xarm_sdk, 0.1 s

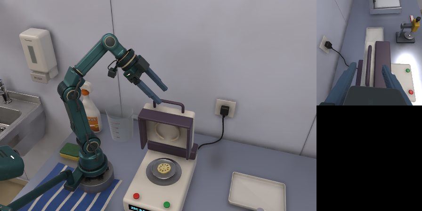R 245 96 1301, 65 13 -75, 0 -99 -17, 53. Camera 490 -650 1820, -26 77 -59, 95 32 -1
arm.set_servo_cartesian([245.0, 95.6, 1300.6, -167.2, -39.9, -8.2])
arm.set_gripper_position(564)

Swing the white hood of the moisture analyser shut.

arm.set_servo_cartesian([246.0, 97.8, 1297.5, -166.9, -39.6, -8.3])
